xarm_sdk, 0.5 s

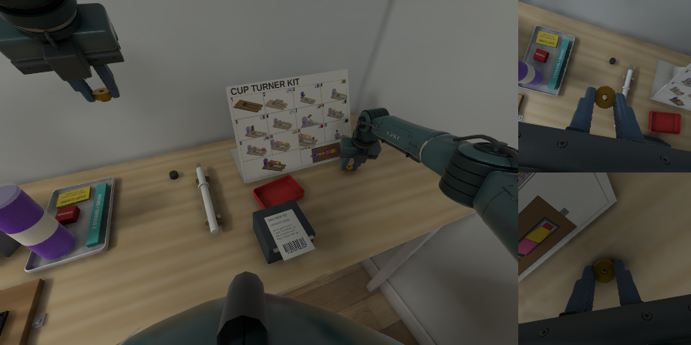R 656 -341 17, 19 -3 -98, -13 -99 1, 26. L 469 233 382, 47 18 -87, 37 -93 0, 25. Base. Head -3 44. Camera 111 -4 536, 71 -3 -70, -5 -100 0
right.set_servo_cartesian([655.5, -341.2, 17.5, 179.7, -11.0, -7.6])
right.set_gripper_position(202)
left.set_servo_cartesian([469.2, 233.0, 382.4, 179.9, -30.0, 21.5])
left.set_gripper_position(193)
base.move(0.0, 0.0, 0.0)
head.move(-2.8, 44.3)

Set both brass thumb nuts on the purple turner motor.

right.set_servo_cartesian([606.6, -321.1, 95.2, 179.8, -10.9, 5.5])
right.set_gripper_position(1)
left.set_servo_cartesian([469.0, 233.0, 382.6, 179.9, -30.0, 21.5])
left.set_gripper_position(0)
base.move(0.0, -0.1, 0.0)
